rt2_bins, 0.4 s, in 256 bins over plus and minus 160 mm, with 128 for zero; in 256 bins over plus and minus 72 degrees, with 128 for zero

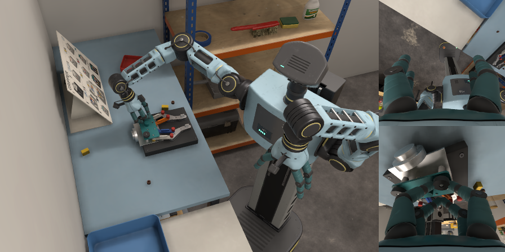R 264 -547 92, -29 32 -90, -73 -68 0, 21, tips 18 -20 129, 19 17 131, -19 3 131, -19 -6 130. L 410 167 533, 0 0 -100, 0 -100 0, 112, tips 19 66 131, 19 -66 131, -19 -66 131, -19 66 131. Base. Camera 996 350 1375, -49 -43 -76, -67 74 2

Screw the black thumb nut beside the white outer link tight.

0 131 129 128 128 128 107 241 128 128 128 128 128 128 128 128 128 128 128 128 128 128 128 128 128 128 0 128 128 128 128 128 128 128 128 128 128 128 128 128 128 128
